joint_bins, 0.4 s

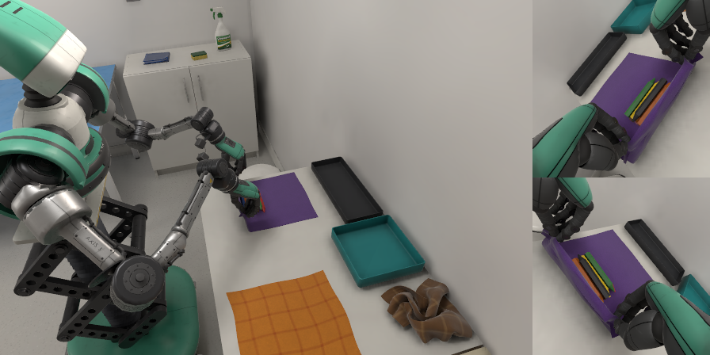R joints 50 42 -56 115 40 -78 39, 474 -90 75, -12 -4 -99, 93 34 -13, 0, tips 16 47 121, 21 58 126, 4 54 125, -12 50 122, -28 52 109. L joints 29 26 -31 115 26 -89 20, 474 103 74, -12 4 -99, -93 34 13, 0, tips 14 -49 121, 22 -57 126, 3 -55 125, -12 -48 122, -28 -50 109. Torso joints 237. Base. Camera 403 -846 802, 15 77 -63, 97 -24 -5

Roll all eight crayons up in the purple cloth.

144 111 129 97 144 116 112 0 128 128 128 128 128 128 128 128 128 128 128 128 128 128 128 152 116 125 97 136 114 120 0 128 128 128 128 128 128 128 128 128 128 128 128 128 128 128 128 128 128 128
